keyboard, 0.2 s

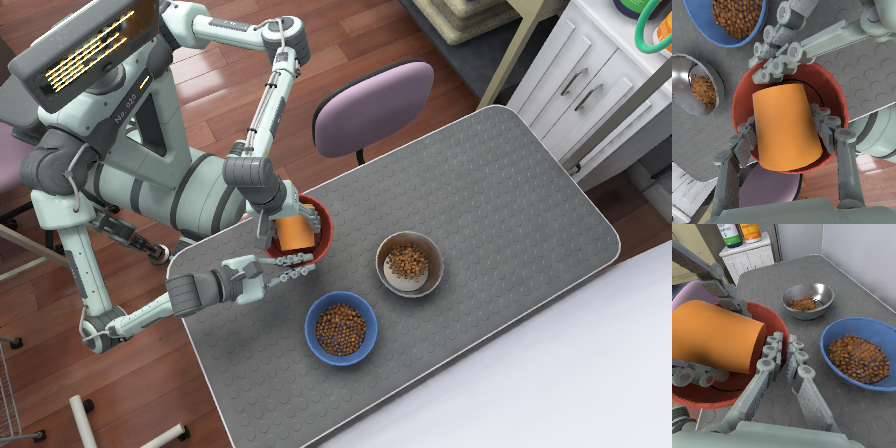R -54 828 249, 81 45 37, 22 35 -91, 6. L -73 810 318, 22 98 0, -97 22 -7, 73. Camera 1779, 1 93 38, 100 -1 0

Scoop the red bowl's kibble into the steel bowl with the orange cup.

R> f3 i1 x6 L> d2 r7 s3 i8 j1 x6
